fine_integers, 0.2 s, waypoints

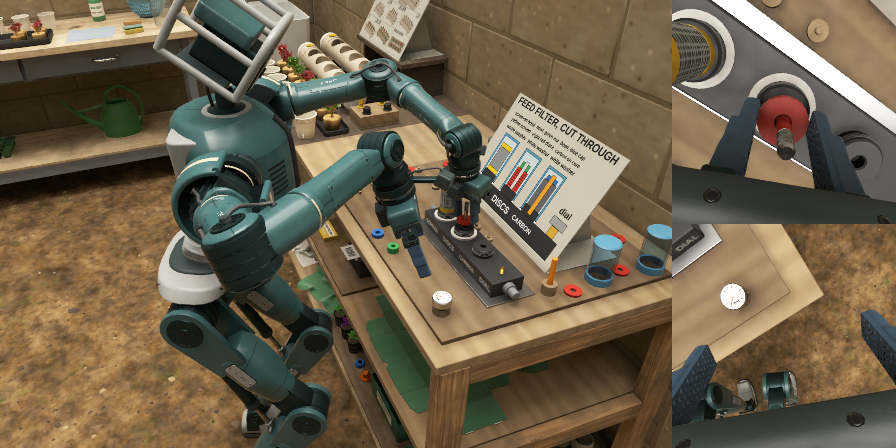R 405 -267 238, 34 0 -94, 1 -100 0, 110. L 547 42 110, 13 12 -98, 68 -73 0, 37. Base. Camera 306 -1074 834, -5 83 -55, 100 3 -4
40500,-26655,23841,30932,120,5443,11000,54676,4157,10953,-28502,-11196,-2566,3679,0,0,0

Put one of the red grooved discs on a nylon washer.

40499,-26656,23842,30929,123,5444,11000,54675,4157,9653,-28512,-11193,-2574,2879,-1,-8,0
